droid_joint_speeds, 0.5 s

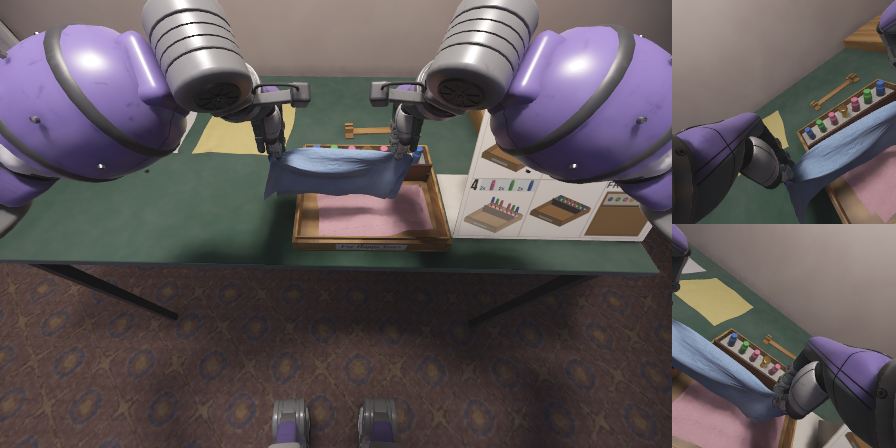R joints 90 41 -62 122 43 -95 66, 504 -108 987, 0 0 -100, 100 1 0, 0, tips 16 33 124, 22 46 124, 5 46 125, -12 47 122. L joints 92 41 -64 123 43 -96 69, 502 99 988, 1 0 -100, -100 -1 -1, 0, tips 17 -38 124, 21 -50 125, 3 -46 125, -12 -47 122. Torso joints 427. Base. Head 0 58. Camera 157 -1 1295, 53 0 -85, 0 -100 0

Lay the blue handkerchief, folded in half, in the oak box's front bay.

[0.00, 0.01, 0.00, 0.00, 0.00, 0.01, 0.00, 1.00, 0.000, 0.000, 0.000, 0.000, 0.000, 0.000, 0.000, 0.000, 0.000, 0.000, 0.000, 0.000, 0.00, -0.01, 0.00, 0.00, 0.00, -0.01, 0.00, 1.00, 0.000, 0.000, 0.000, 0.000, 0.000, 0.000, 0.000, 0.000, 0.000, 0.000, 0.000, 0.000, 0.000, 0.000, -0.080, 0.012, 0.00, 0.00]
